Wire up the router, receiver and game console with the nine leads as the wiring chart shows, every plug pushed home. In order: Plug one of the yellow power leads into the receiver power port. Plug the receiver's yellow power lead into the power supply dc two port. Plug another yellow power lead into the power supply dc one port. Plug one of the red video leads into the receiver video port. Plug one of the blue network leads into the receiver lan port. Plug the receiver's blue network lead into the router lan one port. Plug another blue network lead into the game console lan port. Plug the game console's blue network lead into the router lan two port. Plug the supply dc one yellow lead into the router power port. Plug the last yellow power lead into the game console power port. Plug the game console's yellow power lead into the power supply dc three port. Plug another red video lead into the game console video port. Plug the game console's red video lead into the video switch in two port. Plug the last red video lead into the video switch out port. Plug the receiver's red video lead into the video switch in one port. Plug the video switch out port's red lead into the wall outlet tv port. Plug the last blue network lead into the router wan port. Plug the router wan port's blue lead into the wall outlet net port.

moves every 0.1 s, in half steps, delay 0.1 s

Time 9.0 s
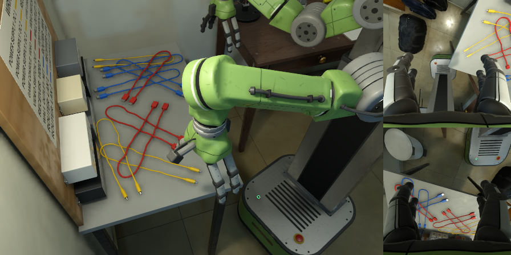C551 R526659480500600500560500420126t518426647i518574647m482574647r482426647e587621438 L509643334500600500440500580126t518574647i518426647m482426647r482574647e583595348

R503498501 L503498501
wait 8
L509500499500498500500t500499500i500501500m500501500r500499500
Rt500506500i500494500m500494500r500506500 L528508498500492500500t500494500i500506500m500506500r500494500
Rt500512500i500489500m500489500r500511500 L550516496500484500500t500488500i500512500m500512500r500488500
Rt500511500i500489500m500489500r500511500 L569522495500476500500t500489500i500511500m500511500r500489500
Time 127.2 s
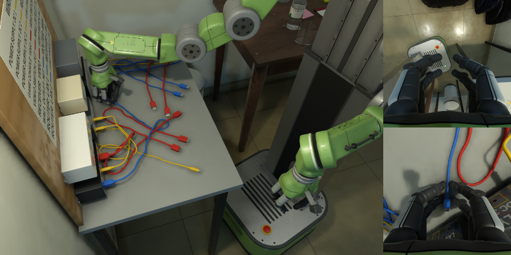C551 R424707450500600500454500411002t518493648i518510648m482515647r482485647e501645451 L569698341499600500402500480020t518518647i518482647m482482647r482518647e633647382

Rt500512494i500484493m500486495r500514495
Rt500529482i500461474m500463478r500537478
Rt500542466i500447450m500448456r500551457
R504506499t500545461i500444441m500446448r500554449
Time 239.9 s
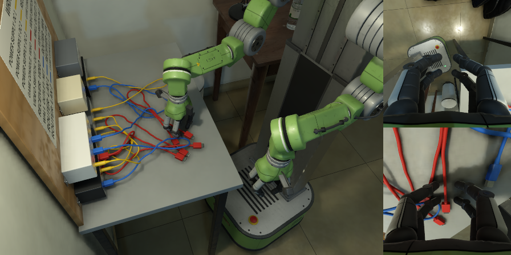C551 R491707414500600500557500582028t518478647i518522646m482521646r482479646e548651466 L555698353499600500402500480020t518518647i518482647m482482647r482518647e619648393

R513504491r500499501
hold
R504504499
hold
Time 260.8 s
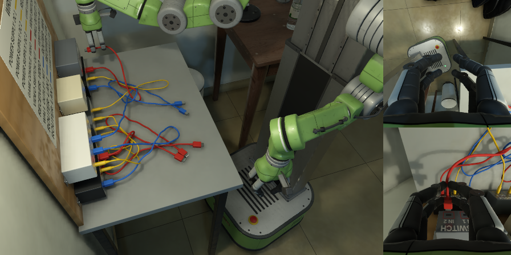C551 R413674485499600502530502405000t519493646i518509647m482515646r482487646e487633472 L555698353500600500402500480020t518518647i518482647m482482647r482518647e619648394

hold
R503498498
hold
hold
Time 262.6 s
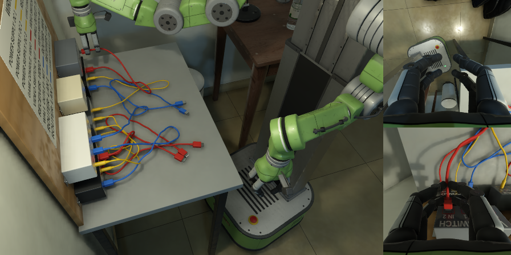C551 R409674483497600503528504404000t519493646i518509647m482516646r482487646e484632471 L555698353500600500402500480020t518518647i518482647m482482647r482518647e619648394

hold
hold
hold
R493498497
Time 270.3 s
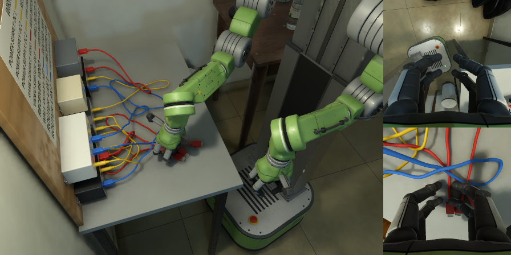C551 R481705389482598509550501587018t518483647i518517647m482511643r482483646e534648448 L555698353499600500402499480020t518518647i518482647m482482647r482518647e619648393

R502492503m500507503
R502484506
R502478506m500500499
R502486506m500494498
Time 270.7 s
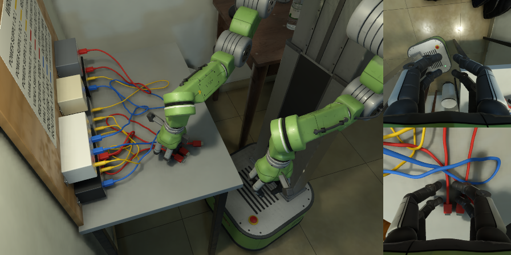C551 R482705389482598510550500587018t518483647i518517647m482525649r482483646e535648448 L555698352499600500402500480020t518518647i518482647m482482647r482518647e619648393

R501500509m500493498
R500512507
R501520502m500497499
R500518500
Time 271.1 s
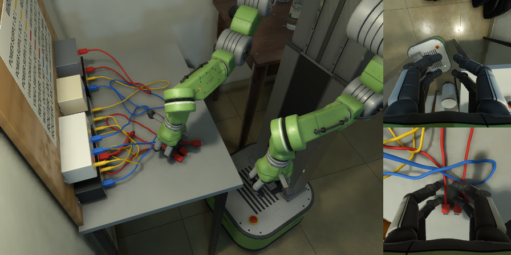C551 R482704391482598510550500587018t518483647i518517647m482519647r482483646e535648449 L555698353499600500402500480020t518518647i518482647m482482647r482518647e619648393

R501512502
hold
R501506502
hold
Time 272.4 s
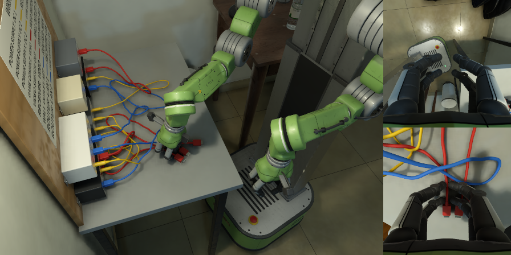C551 R482706391482598510550501587001t518492647i518510647m482514647r482487647e535649449 L555698353499600500402499480020t518518647i518482647m482482647r482518647e619648393

Rt500506500i500494500m500494500r500506500
R502502503t500507499i500493499m500494500r500506500
R502496503i500492499m500495500r500506500
R502484503t500507497i500491497m500495498r500506498
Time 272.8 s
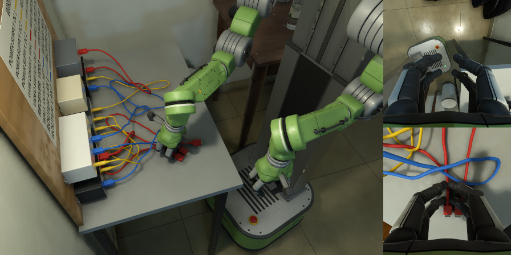C551 R482706391482598510550500587000t518495648i518509649m482511648r482491648e535649449 L555698352499600500402500480020t518518647i518482647m482482647r482518647e619648393

R501472502t500525486i500466479m500469482r500531481
R503470498t500538471i500449455m500451459r500548458
R510478493500502500500
R522488486500504500500t500529479i500456466m500458470r500541469
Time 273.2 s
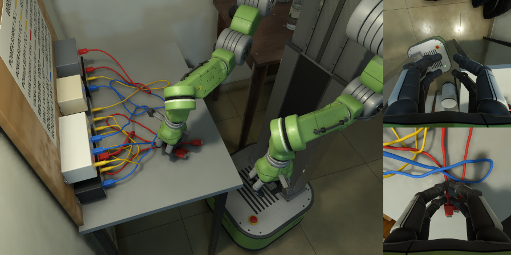C551 R483701390482598510550500587000t518499647i518507648m482510647r482493647e535647449 L555698353500600500402500480020t518518647i518482647m482482647r482518647e619648393

R533496473500506500500t500523485i500463474m500465478r500534477
R541502468502506499500t500522487i500464477m500467481r500532480
R543506467500506500500t500522486m500467480
R536514471500506500500
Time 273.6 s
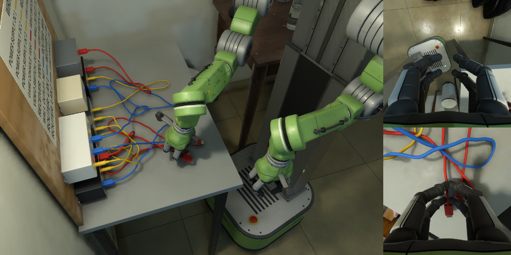C551 R490701385482598512554500584000t518499647i518508649m482510647r482492647e535647446 L555698352500600500402500480020t518518647i518482647m482482647r482518647e619648393

R524522479
R517524489499502498500
R509520496
R504510499
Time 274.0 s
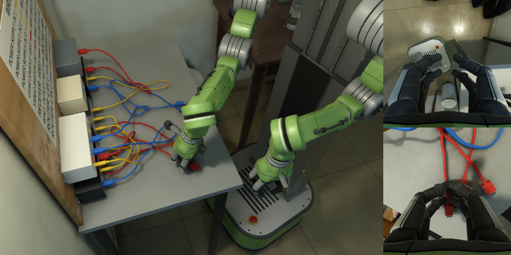C551 R495705380483598512556500583000t518499647i518508649m482510647r482492647e536648444 L555698352499600500402500480020t518518647i518482647m482482647r482518647e619648393

hold
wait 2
Rt500517489i500470481m500472484r500527483
Rt500500496i500489491m500490493r500509493
Rt500484500i500509498m500507499r500491499
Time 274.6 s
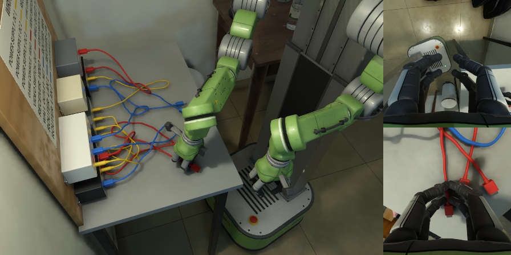C551 R495706380483598512556500583000t518498646i518508648m482510647r482492647e536649444 L555698352499600500402500480020t518518647i518482647m482482647r482518647e619648393

Rt500481501i500514499m500512500r500486500
Rt500482501m500514501r500485501
Rt500492501m500508501r500491501
Rt500498500m500502500r500497500
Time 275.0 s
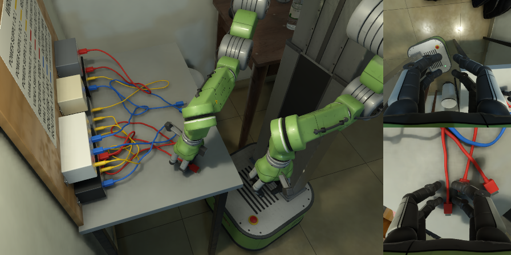C551 R495706380483598512556500583026t518478647i518520647m482521647r482479647e536649444 L555698352499600500402500480020t518518647i518482647m482482647r482518647e619648393

Rt500501500
Rr500501500
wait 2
R500498500
R500494500
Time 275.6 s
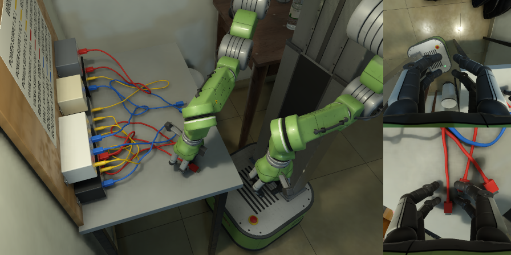C551 R495706380483598512556500583027t518478647i518521647m482522647r482478647e536649444 L555698352499600500402500480020t518518647i518482647m482482647r482518647e619648393

R501490502
R504484499496500493500
R510474493490500485500
R513474491486500478500
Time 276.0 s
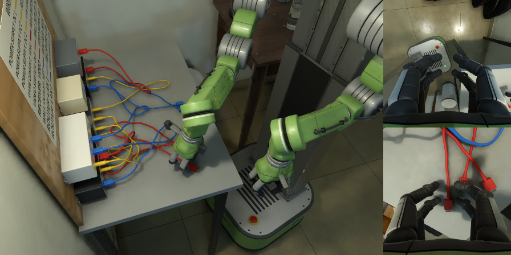C551 R496703380486599509556500583027t518478647i518521647m482522647r482478647e536648444 L555698352499600500402500480020t518518647i518482647m482482647r482518647e619648393

R513482491485500477500
R508490494489500483500
hold
hold
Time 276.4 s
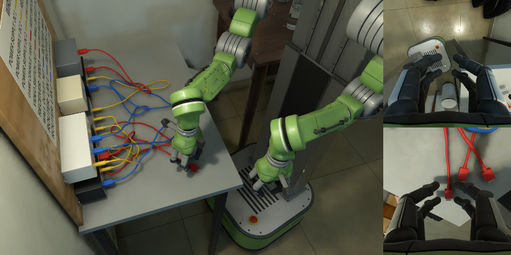C551 R498700378500600500556500583027t518478647i518521647m482522647r482478647e534647445 L555698353499600500402500480020t518518647i518482647m482482647r482518647e619648393

hold
R499506503500490500500
R496514505500480500500
R494520506500476500500
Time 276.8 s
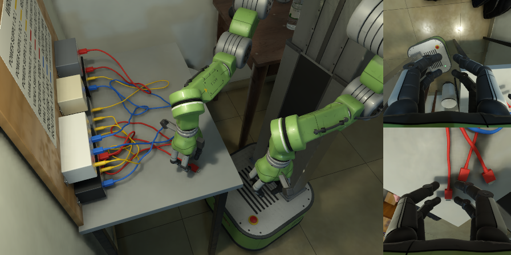C551 R498701378500600500550500587027t518478647i518521647m482522647r482478647e534647445 L555698352499600500402500480020t518518647i518482647m482482647r482518647e619648393

R494524506500476500500
R498524504498484501500
R499522503498494501500
R501518502500498500500
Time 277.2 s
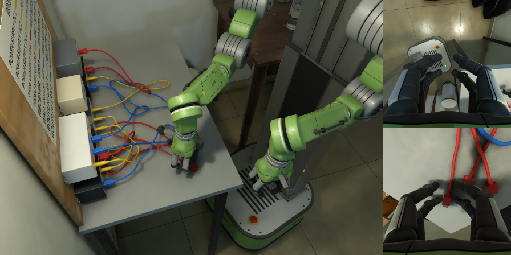C551 R497707378500600500539500592027t518478647i518521647m482522647r482478647e534649446 L555698352499600500402500480020t518518647i518482647m482482647r482518647e619648393

R501510502
R501506502i500501500
hold
hold
Rt500505500i500496500m500495500r500505500
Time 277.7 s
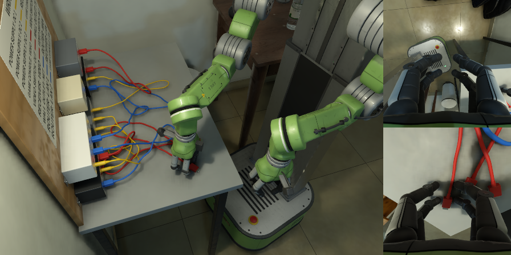C551 R497707378500600500538500592027t518478647i518521646m482522646r482479646e534649445 L555698353499600500402499480020t518518647i518482647m482482647r482518647e619648393

hold
Rt500505500i500496500
Rt500505500i500496500m500495500r500505500
Rt500505500i500496500r500505500
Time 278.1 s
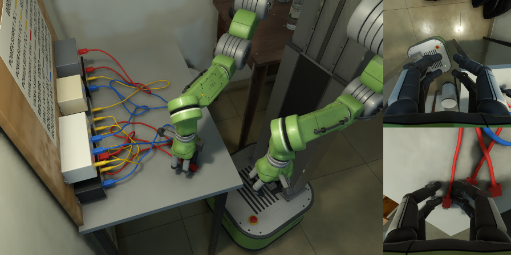C551 R497707378500600500538500592020t518483647i518518646m482518646r482482646e534649445 L555698353499600500402499480020t518518647i518482647m482482647r482518647e619648393

Rt500505500i500495500m500495500r500501500
Rt500505500i500495500m500501500r500500499
Rt500505500i500495500m500501500r500500499
Rt500505500i500495500
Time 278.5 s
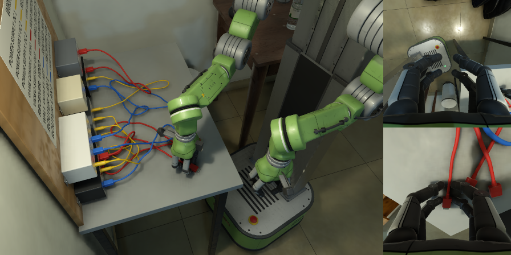C551 R497707378500600500538500592009t518489647i518514647m482517647r482482647e534649445 L555698353499600500402499480020t518518647i518482647m482482647r482518647e619648393

Rt500505500i500495500r500499500
Rt500505500i500495500
Rt500506500i500494500
Rt500507499i500493499
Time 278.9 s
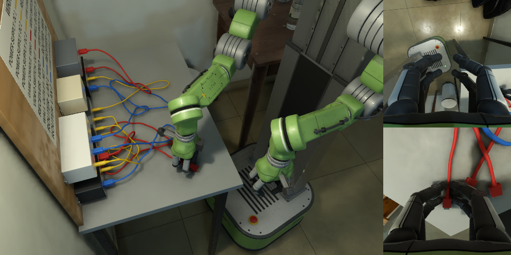C551 R497707378500600500539500592003t518493647i518512647m482518647r482482646e534649445 L555698353499600500402499480020t518518647i518482647m482482647r482518647e619648393

R502508503t500503499i500497499m500499500
Rt500520488i500472485m500474488r500525489
Rt500535475i500453464m500454470r500545471
Rt500544462i500443444m500446452r500553454
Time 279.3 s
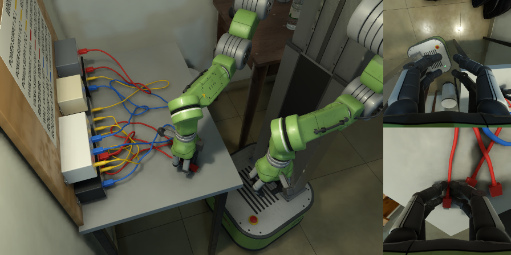C551 R497707378499600500539500592002t518495648i518512647m482515646r482485645e534649445 L555698353499600500402499480020t518518647i518482647m482482647r482518647e619648393

hold
R501502502t500542463i500444445m500447453r500551456
R501494502
R501476502
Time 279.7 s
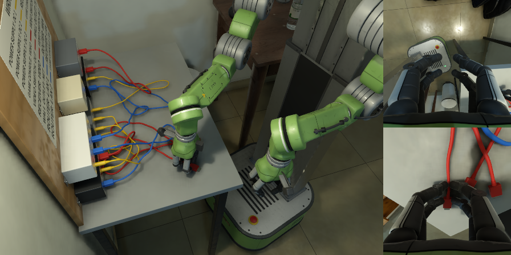C551 R497707378500600500538500592000t518496647i518512647m482515645r482487644e534649445 L555698353499600500402499480020t518518647i518482647m482482647r482518647e619648393

R501454502
R501448502
R500454500
R501470502
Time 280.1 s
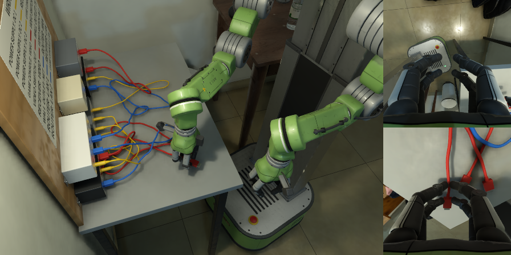C551 R497698379500600500538500592000t518496647i518512647m482515645r482487644e534646445 L555698352499600500402500480020t518518647i518482647m482482647r482518647e619648393

hold
R500498500
hold
hold
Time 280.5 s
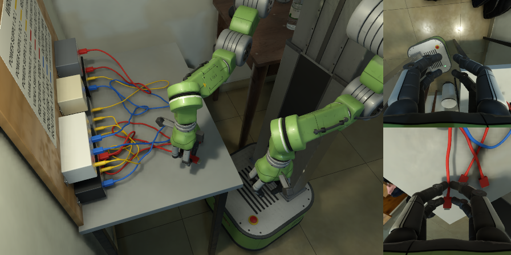C551 R497696379500600500538500592000t518496647i518512647m482515645r482487644e534645445 L555698352499600500402500480020t518518647i518482647m482482647r482518647e619648393

hold
R497482507500506500500
R489462517500514500500
R473440532500526500500
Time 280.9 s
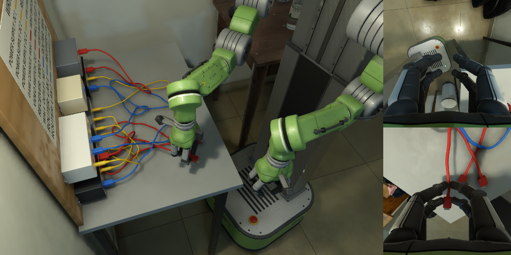C551 R496693379500600500541500591000t518496647i518512647m482515645r482487644e534645445 L555698352499600500402500480020t518518647i518482647m482482647r482518647e619648393

R454426547500540500500
R436428562500556500500
R418440571500568500500
R406444568502570499500
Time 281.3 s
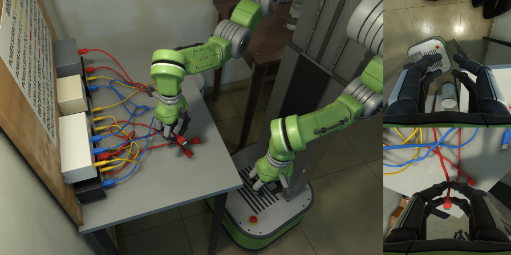C551 R485679390500600499570501572000t518496647i518512647m482515645r482487644e532639447 L555698352499600500402500480020t518518647i518482647m482482647r482518647e619648393

R397446559502568499500
R391452553500568500500
R391464553500566500500
R402486565501568502500e448478501
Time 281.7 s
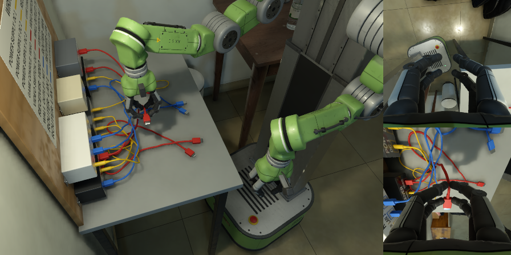C551 R462668403501600498596500528000t518496647i518512647m482515645r482487644e522632446 L555698352499600500402499480020t518518647i518482647m482482647r482518647e619648393

R420510582501570502500e466490518
R447524600499574503500e491506533
R467530616499578503500e506520542
R471522623501582502500
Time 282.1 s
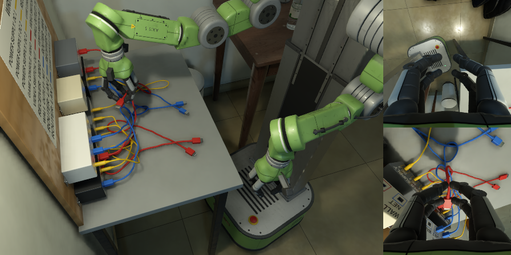C551 R447671421500600498597499474000t518496647i518512647m482515645r482487644e514630449 L555698353500600500402500480020t518518647i518482647m482482647r482518647e619648394

R464512620501582502500i500444446
R453494613501582502500
R440482609500578500500e455486530
R434482596500564500500e446476527
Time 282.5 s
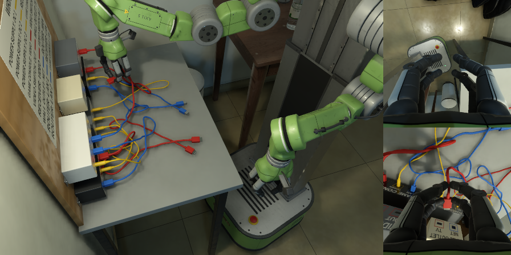C551 R437672447499600498563499423000t518496647i518512647m482515645r482487644e512634457 L555698353499600500402499480020t518518647i518482647m482482647r482518647e619648394

R433490583501546502500
R438506555502524503500
R447516525501508502500
R464516504
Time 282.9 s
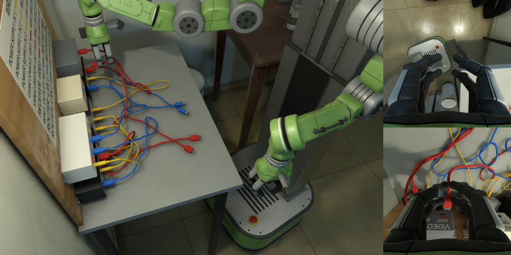C551 R423672463498600498538499407000t518496647i518512647m482515645r482487644e500630463 L555698353500600500402500480020t518518647i518482647m482482647r482518647e619648394

R479510494
R493504493
hold
R503498498501500502500
